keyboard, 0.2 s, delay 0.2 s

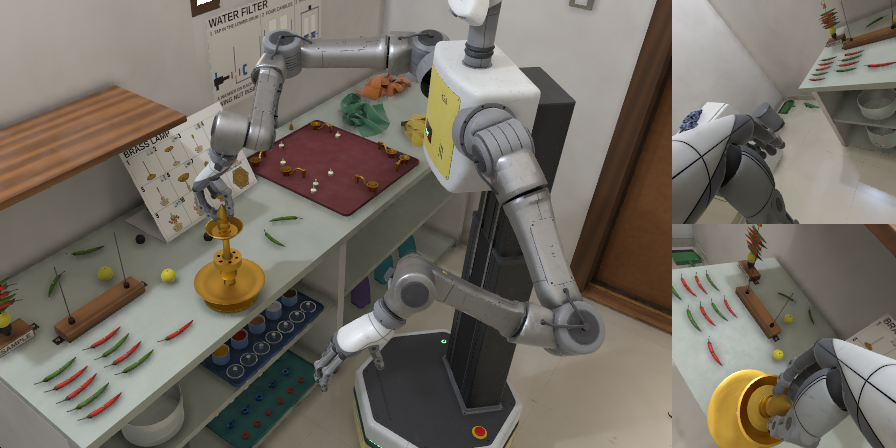R -261 915 1262, 33 94 -10, -91 34 25, 23, tips 15 29 134, 26 68 135, 7 69 135, -12 47 60. L 53 966 819, 0 100 0, 95 0 32, 104, tips 9 10 133, 25 -112 135, 7 -113 135, -11 -113 131. Base. Camera 1189, 1 60 80, 100 -2 0

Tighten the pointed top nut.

R> w1 e13 x15
